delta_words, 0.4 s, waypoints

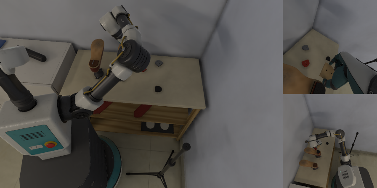R -44 677 728, -3 100 8, 98 5 -22, 34, tips 15 12 124, 15 78 125, 6 44 72, -9 41 64, -21 39 59. Base. Camera 922, 2 84 55, 100 -3 0

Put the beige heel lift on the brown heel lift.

R left 9 up 4 near 1 ccw 1 tipleft 1 close 2t500501500i500498500m500500501r500500500l500500500 B500500500
